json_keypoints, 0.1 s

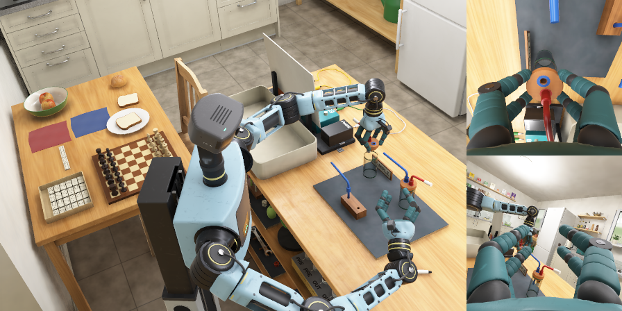R 549 97 289, 3 91 41, 93 -17 32, 40, tips 18 -28 131, 19 28 131, -19 28 131, -19 -28 131. L 512 495 166, -1 1 -100, -84 -55 0, 35, tips 19 26 131, 19 -25 131, -19 -25 130, -19 26 131. Base. Camera 353 -1015 1394, -18 75 -64, 98 12 -13
{"right": {"points": [545.8, -12.8, 239.9, 521.2, 101.8, 279.5, 577.5, 91.4, 298.7], "thumb": [18.4, -28.3, 131.2], "index": [18.6, 28.4, 131.1], "middle": [-18.6, 28.0, 130.8], "ring": [-18.6, -27.8, 130.7]}, "left": {"points": [512.6, 494.1, 286.2, 488.9, 480.4, 166.2, 534.5, 510.3, 166.2], "thumb": [19.0, 25.9, 130.6], "index": [18.6, -24.8, 130.5], "middle": [-18.6, -24.6, 129.9], "ring": [-18.6, 25.8, 130.5]}, "base": [0.0, 0.0, 0.000]}

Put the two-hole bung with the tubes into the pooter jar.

{"right": {"points": [545.9, -12.7, 239.9, 521.1, 102.0, 279.3, 577.8, 91.5, 298.6], "thumb": [18.7, -28.5, 131.2], "index": [18.6, 29.3, 130.9], "middle": [-18.6, 28.1, 130.7], "ring": [-18.6, -27.3, 130.4]}, "left": {"points": [513.1, 494.5, 265.1, 495.0, 483.9, 145.3, 528.2, 505.6, 144.9], "thumb": [17.9, 10.2, 126.5], "index": [22.6, 2.2, 119.5], "middle": [-14.6, 2.5, 119.8], "ring": [-14.6, -3.3, 118.5]}}
